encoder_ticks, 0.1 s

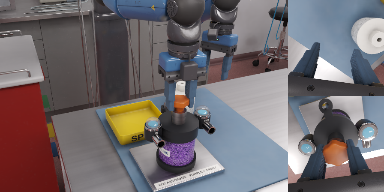R joints -10 48 50 0 -98 18, 687 -111 193, 0 0 -100, 14 99 0, 39. L joints -11 18 98 5 -110 129, 533 107 164, 6 -10 -99, -90 -44 -2, 58. Torso joints 815. Base. Camera 1210 -449 555, -79 37 -49, 42 91 0
1936,2598,2620,2046,929,2249,39,1920,2247,3159,2105,792,3515,58,815,0,0,2048

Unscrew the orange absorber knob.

1936,2598,2619,2048,930,1918,28,1921,2248,3158,2105,793,3514,58,815,0,0,2048
